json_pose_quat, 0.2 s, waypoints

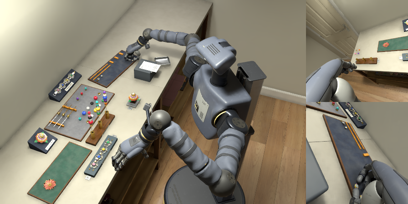R 286 -756 10, 4 0 -100, 99 -14 4, 7, tips 18 31 107, 18 62 108, 7 44 74, -10 40 66, -22 39 60. L 531 300 374, 0 0 -100, -100 0 0, 96, tips 15 12 123, 21 -106 124, 4 -106 125, -13 -107 122, -28 -104 102. Base. Camera 676 1073 1420, -20 -69 -69, -96 27 1
{"right": {"position": [0.286, -0.756, 0.010], "rotation": [0.013, 0.753, 0.657, 0.012], "gripper": 0.007, "thumb": [0.018, 0.031, 0.107], "index": [0.018, 0.062, 0.108], "middle": [0.007, 0.044, 0.074], "ring": [-0.010, 0.040, 0.066], "little": [-0.022, 0.039, 0.060]}, "left": {"position": [0.531, 0.300, 0.374], "rotation": [0.001, 0.707, -0.707, 0.000], "gripper": 0.096, "thumb": [0.015, 0.012, 0.123], "index": [0.021, -0.106, 0.124], "middle": [0.004, -0.106, 0.125], "ring": [-0.013, -0.107, 0.122], "little": [-0.028, -0.104, 0.102]}, "base": [0.000, 0.000, 0.000]}

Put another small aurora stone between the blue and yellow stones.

{"right": {"gripper": 0.005, "thumb": [0.018, 0.034, 0.106], "index": [0.018, 0.060, 0.108], "middle": [0.006, 0.044, 0.073], "ring": [-0.010, 0.040, 0.065], "little": [-0.021, 0.039, 0.060]}, "left": {"position": [0.531, 0.301, 0.374]}}
